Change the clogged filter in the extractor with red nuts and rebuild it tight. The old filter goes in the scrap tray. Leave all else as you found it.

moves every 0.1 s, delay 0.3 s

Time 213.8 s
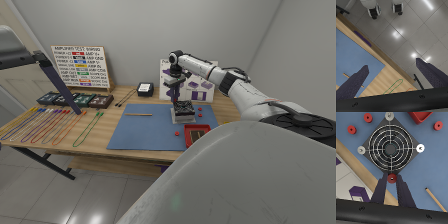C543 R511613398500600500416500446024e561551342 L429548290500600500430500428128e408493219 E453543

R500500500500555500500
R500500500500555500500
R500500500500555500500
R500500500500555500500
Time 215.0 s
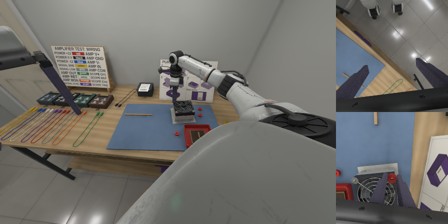C543 R512613398500600500524500597024e560554341 L429548290500600500430500428128e408493219 E453543

R500500500500500500511
hold
hold
hold
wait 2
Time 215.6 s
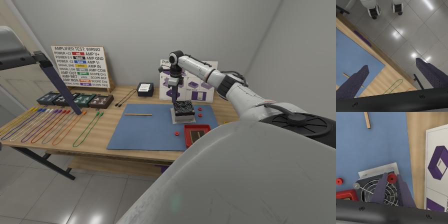C543 R512613398500600500534500594024e560555341 L429548290500600500430500428128e408493219 E453543

R500500500500498500500
R500500500500488500500
R500500500500475500500
R500500500500461500500e502495501
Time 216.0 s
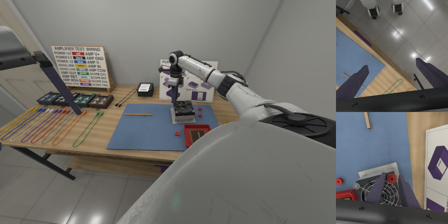C543 R512613398500600500533500595035e560555341 L429548290500600500430500428128e408493219 E453543

R500500500500450500500
R500499500500446500500
R500500500500446500500
R500500500500446500500
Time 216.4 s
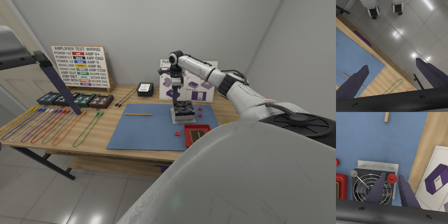C543 R512613398500600500488500599035e560554341 L429548290500600500430500428128e408493219 E453543

R500500500500445500500
R500500500500445500500
R500500500500445500500e501495501
R500500500500445500500
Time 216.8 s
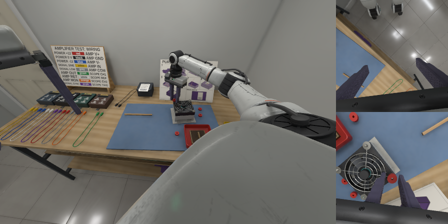C543 R512613398500600500419500558035e561553341 L429548290500600500430500428128e408493219 E453543

R500500500500445500500
R500500500500445500500
R500500500500446500500
R500500500500446500500
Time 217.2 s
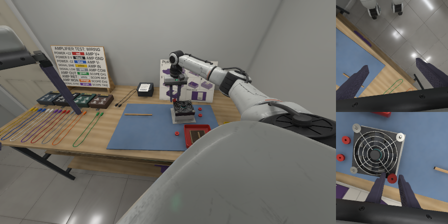C543 R512613398500600500402500479035e562551341 L429548290500600500430500428128e408493219 E453543

R500500500500445500500e500495501
R500500500500445500500
R500500500501445500500
R500500500501445500500
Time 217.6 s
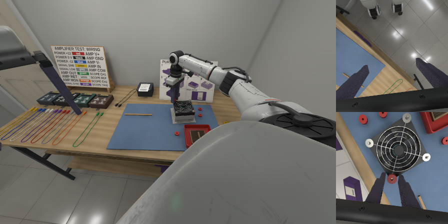C543 R512613397499600500450499413035e562551342 L429548290500600500430500428128e408493219 E453543

R500500500500446499500
R500500500500446500500
R500500500500445500500
R500500500500445500500
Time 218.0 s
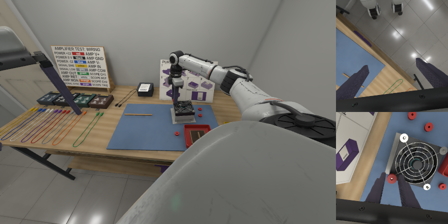C543 R512613398500600500531500405035e562550342 L429549290500600500430500428128e408493219 E453543

R499500500500445500500e500495501
R500500500500445500500
R500499500500447500500
R500500500500456500500
